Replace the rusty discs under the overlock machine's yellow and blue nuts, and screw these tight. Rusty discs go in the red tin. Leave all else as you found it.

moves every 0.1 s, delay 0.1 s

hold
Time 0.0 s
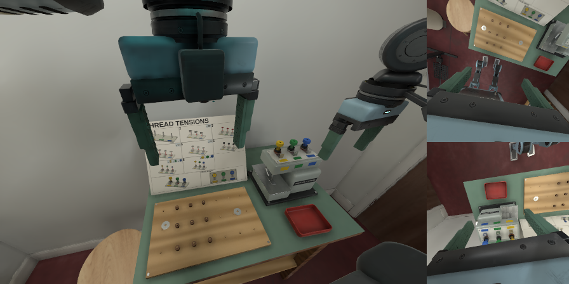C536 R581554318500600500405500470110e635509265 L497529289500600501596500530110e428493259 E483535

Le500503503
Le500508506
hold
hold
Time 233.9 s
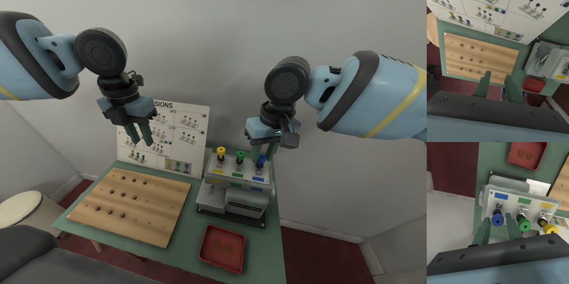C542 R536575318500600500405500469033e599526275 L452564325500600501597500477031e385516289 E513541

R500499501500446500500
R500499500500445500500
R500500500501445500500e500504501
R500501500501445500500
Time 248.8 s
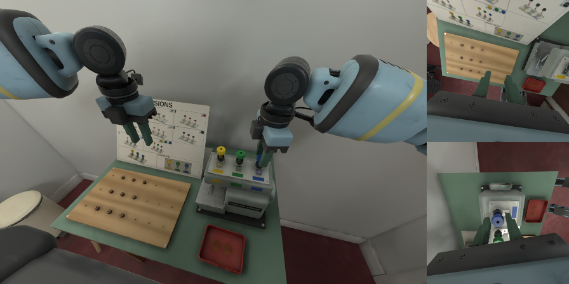C542 R536575318500600500510500400033e599530275 L452563325500600501597500477031e384515289 E513541

R500500500500446500500
R500500500500445500500
R500501500500445500500e499502501
R500500500501446500500
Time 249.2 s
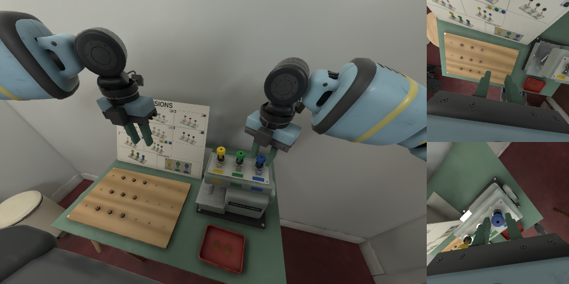C542 R536575318500600500580500440033e599533276 L452563325500600501597500477031e385516289 E513541

R500499500501446500500
R500500500500445500500e499503501
R500500500500445500500
R500500500500449500500
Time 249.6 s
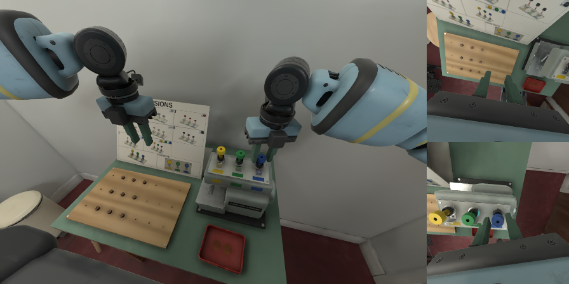C542 R536575318500600500598500519033e598534276 L452563325500600501597500477031e384515289 E513541

R500500500500469500500
R500500500500489500500
hold
hold
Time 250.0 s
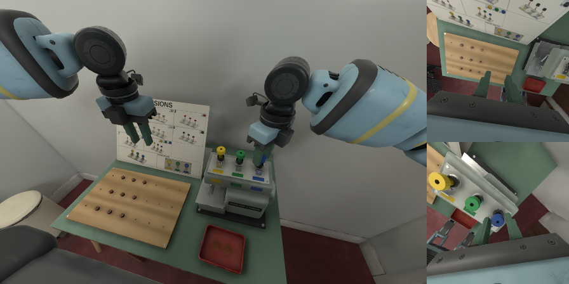C542 R536575318500600500577500563033e598535276 L452563325500600501597500477031e384515289 E513541

hold
R500500500500500500486
hold
hold
hold
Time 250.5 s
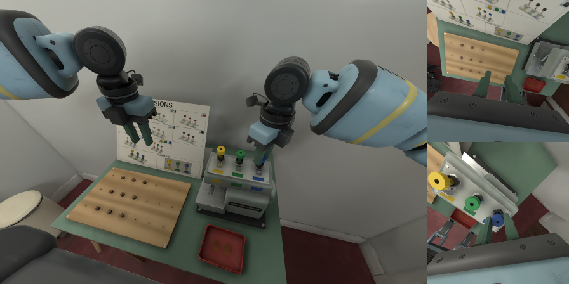C542 R536575318500600500577500564025e598535276 L452563325500600501597500477031e384515289 E513541

R500500500500512500493e501497499
R500500500500534500504
R500500500500548500500e501497499
R500500500500552500500
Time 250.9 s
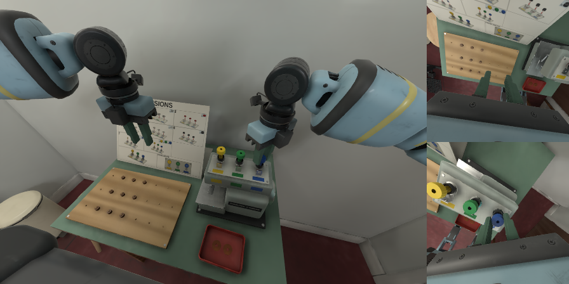C542 R536575318500600500590500543025e599534276 L452563325500600501597500477031e384515289 E513541

R500500500500552500500e501496499
R500500500500553500500
R500500500500553500500
R500500500500552500500e499495500
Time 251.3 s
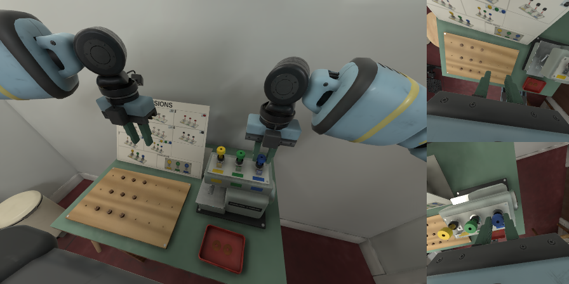C542 R536575318500600500594500466025e599533276 L452563325500600500597500477031e385515289 E513541

R500500500500552500500
R500500500500553500500
R500500500500553500500e499495500
R500500500500553500500
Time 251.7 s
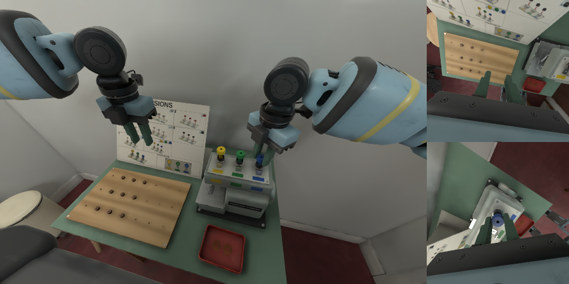C542 R536575318500600500541500409025e599532276 L452563325500600501597500477031e384515289 E513541

R500500500500553500500
R500500500500552500500e500494499
R500500500500552500500
R500500500500553500500
